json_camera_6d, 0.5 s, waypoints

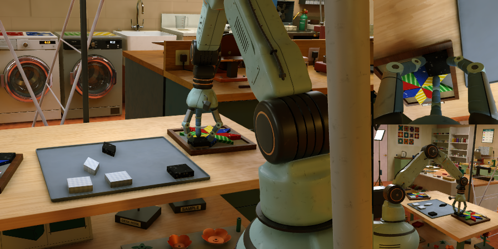R 42 33 1349, -4 96 28, -92 -14 38, 49, tips 0 -32 147, 28 17 147, -28 18 147. Base. Camera 1314, 4 -96 -29
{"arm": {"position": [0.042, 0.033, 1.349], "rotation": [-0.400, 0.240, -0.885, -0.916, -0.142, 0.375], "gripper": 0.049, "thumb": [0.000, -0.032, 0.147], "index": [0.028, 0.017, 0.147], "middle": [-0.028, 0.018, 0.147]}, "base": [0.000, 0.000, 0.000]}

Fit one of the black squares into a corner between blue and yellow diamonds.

{"arm": {"position": [0.042, 0.039, 1.350], "rotation": [-0.400, 0.240, -0.885, -0.916, -0.142, 0.375], "gripper": 0.034, "thumb": [0.000, -0.025, 0.145], "index": [0.019, 0.011, 0.143], "middle": [-0.018, 0.011, 0.144]}, "base": [0.000, 0.000, 0.000]}
